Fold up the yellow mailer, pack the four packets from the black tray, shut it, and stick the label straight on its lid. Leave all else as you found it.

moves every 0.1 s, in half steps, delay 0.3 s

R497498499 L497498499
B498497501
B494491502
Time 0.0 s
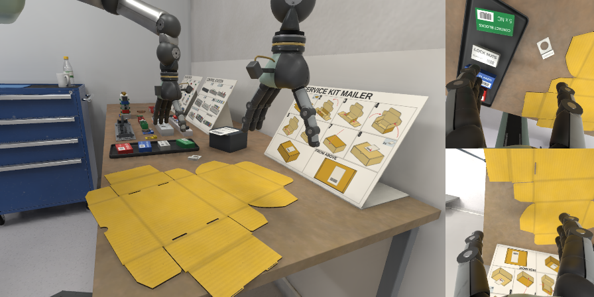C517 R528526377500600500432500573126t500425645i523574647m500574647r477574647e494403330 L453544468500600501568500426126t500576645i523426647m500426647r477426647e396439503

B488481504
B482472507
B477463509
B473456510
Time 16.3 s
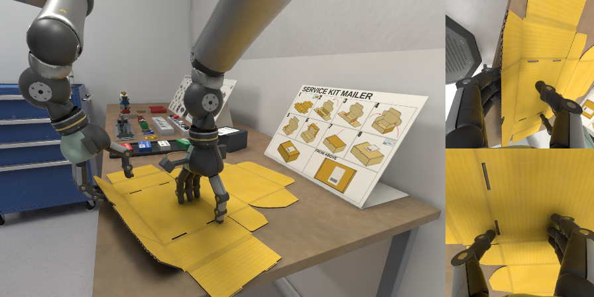C517 R490570375501600501435500576091t500447645i523560647m500556647r477560647e516465316 L437560383532591527569459559053t500537645i523467647m500466647r477465646e403457426

L495506496507502492500t500495500i500501500m500505500
L494506494509500491500e529506474
L494504494510500490500t500495500m500501500e541500463
L494506494510500490500t500495500m500499500e544502459
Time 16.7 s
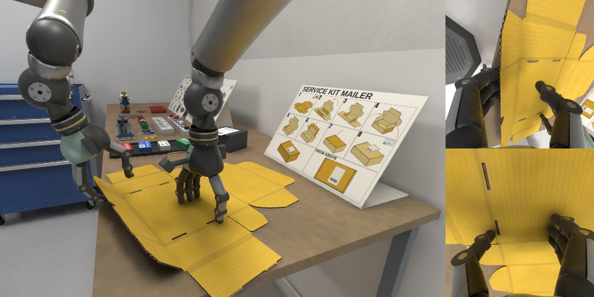C517 R490570375501600501435500576091t500447645i523560647m500556647r477560647e516465316 L437560383533590528569457559054t500537645i523466647m500465647r477465646e403457425

L495506496509500491500t500495500e540500457
L495506496509500492500t500495500
L495504496509502492500t500495500e539508446
L498504497506502494500t500495500
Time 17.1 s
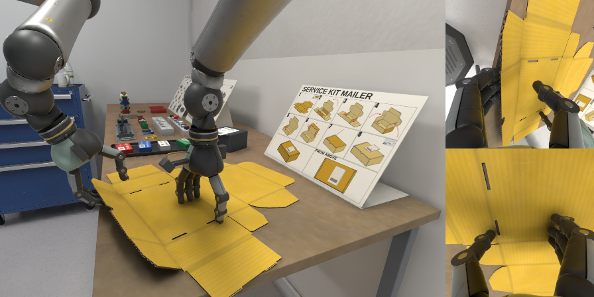C517 R490570375501600501435500576091t500447645i523560647m500556647r477560647e516465316 L436562381540585533565448555047t500532645i523467647m500467647r477465646e411458418

L499500498503500496500t500495500
L500500500t500495500
Lt500495500
Lt500495500
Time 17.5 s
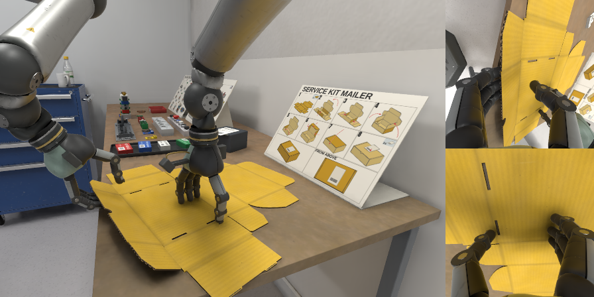C517 R490570375501600501435500576091t500447645i523560647m500556647r477560647e516465316 L435563380546581537563441551042t500526645i523467647m500467647r477465646e418459409

Lt500495500
Lt500495500
Lt500495500
Lt500495500
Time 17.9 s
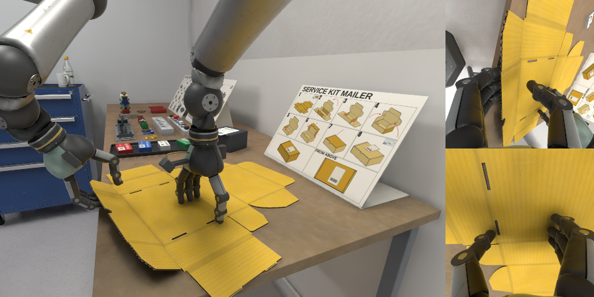C517 R490570375501600501435500576091t500447645i523560647m500556647r477560647e516465316 L435563381546580537562441552036t500521645i523467647m500467647r477465646e419460408

Lt500495500
Lt500495500
Lt500495500
Lt500495500
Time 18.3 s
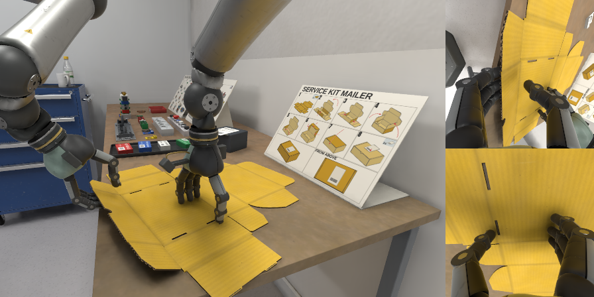C517 R490570375501600501435500576091t500447645i523560647m500556647r477560647e516465316 L435563381546580537562441552031t500515645i523467647m500467647r477465646e419460408

Lt500495500
Lt500498499i500502500m500502500r500501500
Lt500489495i500508499m500508499r500507500
Lt500498500i500503500m500503500r500503500
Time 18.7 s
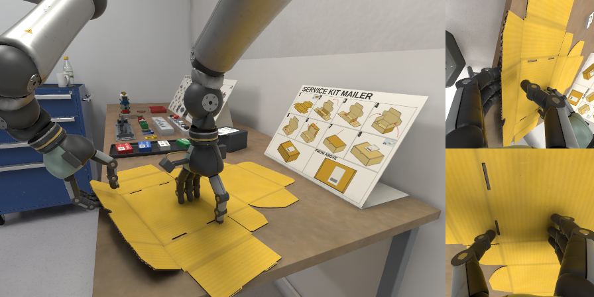C517 R490570375501600501435500576091t500447645i523560647m500556647r477560647e516465316 L435563381546581537562441552026t500510645i523467647m500467647r477465646e419460408

Li500505500m500505500r500505500
Li500499500m500499500r500505500
hold
Lr500505500
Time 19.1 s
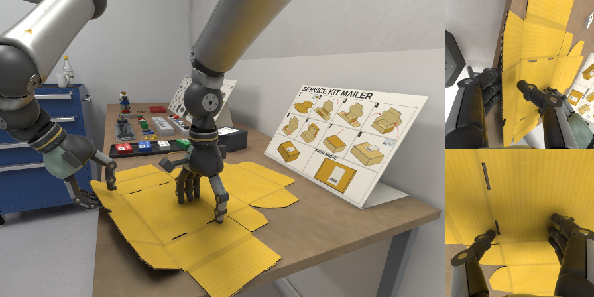C517 R490570375501600501435500576091t500447645i523560647m500556647r477560647e516465316 L435563381546581537562441552015t500503643i523471646m500470646r477469646e419460408

Lt500492496i500506499m500505499r500504499
Lt500482489i500512497m500512497r500510497
Lt500474482i500518496m500517496r500515496
Lt500479485i500514496
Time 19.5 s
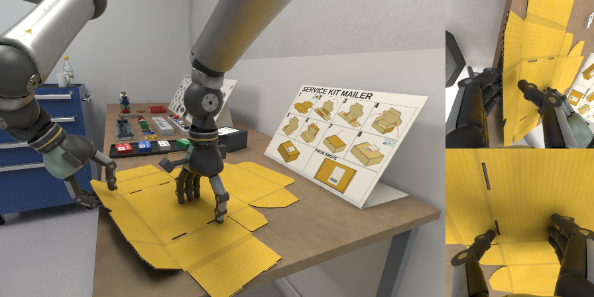C517 R490570375501600501435500576091t500447645i523560647m500556647r477560647e516465316 L435563380546581537562441552018t500505645i523470647m500470646r477472647e419460408

Lt500485490i500512497m500512497r500512497
Lt500486491
Li500508502m500508502r500508502
hold
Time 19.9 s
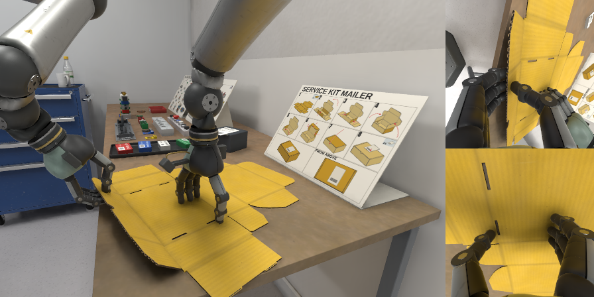C517 R490570375501600501435500576091t500447645i523560647m500556647r477560647e516465316 L435563381546581537562441552000t500492637i523479645m500478645r477478645e419460408

Li500508502m500508502
Li500508501m500511499r500509499
Li500509501r500509499
Lt500488491i500511499m500512498
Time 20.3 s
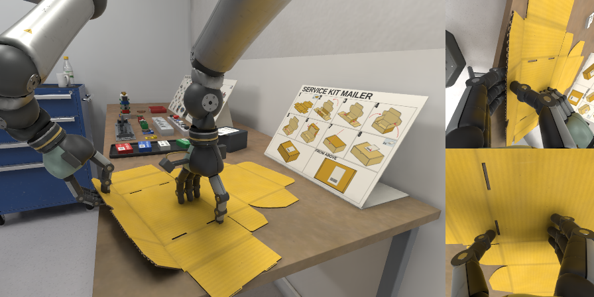C517 R490570375501600501435500576091t500447645i523560647m500556647r477560647e516465316 L435563380546581537562441552000t500492638i523478648m500478648r477478648e419460408

Lr500510499
hold
hold
hold
R518484479
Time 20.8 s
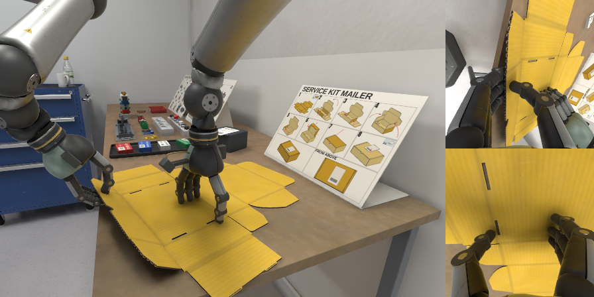C517 R490570375501600501435500576091t500447645i523560647m500556647r477560647e516465316 L435563380546581537562441552000t500492639i523478651m500478650r477478650e419460408

R534442470502502503500
R546410476518508513500i500499500m500501500r500499500
R551412472530512525500t500497500i500501500m500501500r500501500e539460361
R553432475541514532500
R550456483546514536500i500501500 L496494497e501488502
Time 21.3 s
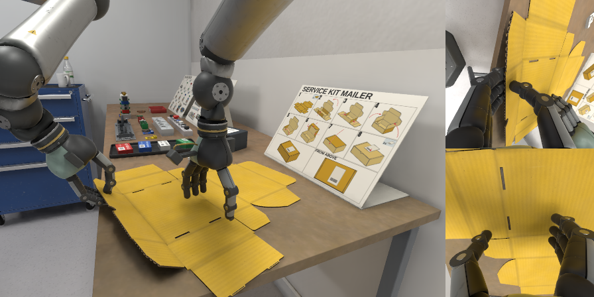C517 R495562372498600502436497577102t500440645i523560647m500560647r477560647e519462311 L436563381546581537562441552000t500491639i523478651m500478650r477478650e419460408

R554468486548516537500 L501474502497500504500e499450503
R553472489549516539500 L503452505495500507500e493416513
R552472487549516539500 L504438507493500508500e486396517
R552472487548516537500 L505438504493500508500e474400524
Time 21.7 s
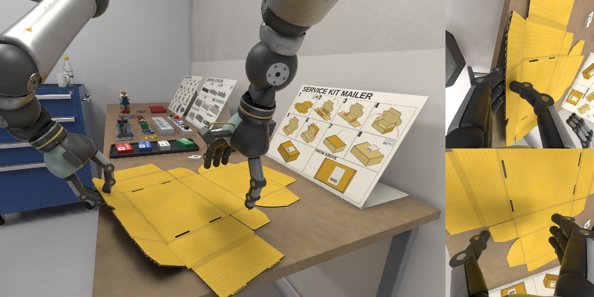C517 R506549368478592533450460576105t500438645i523561647m500561647r477561647e524457278 L436562380546581537562441552000t500492639i523479651m500478650r477478650e419459408

R552472487551516538500 L506438506491500509500e459420534
R549474486551516538500 L508440507491500508500e448434543
R549474489550516536500 L510440510492500507500
R549480489549516539500 L510444510495500507500
